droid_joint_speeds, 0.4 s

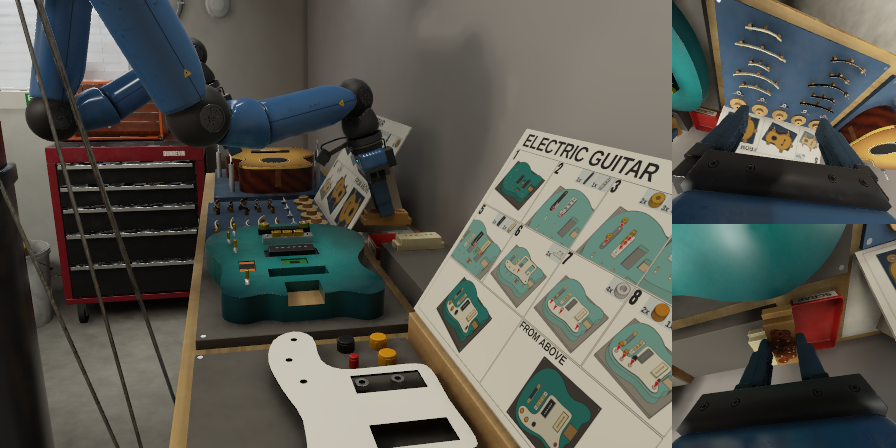R joints -21 21 78 -10 -85 33, 600 -59 981, 29 -7 -95, 21 98 -1, 35. L joints 21 -21 140 8 -98 -18, 352 286 1065, 37 0 -93, 0 100 0, 94. Torso joints 839. Base. Camera 151 -1036 1260, 32 90 -28, 94 -33 1

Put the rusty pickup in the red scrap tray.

[-0.07, 0.62, -1.12, -0.06, 0.48, 0.23, 0.74, 0.00, 0.00, 0.00, 0.00, 0.00, 0.00, 0.00, 0.000, 0.000, 0.000, 0.000]
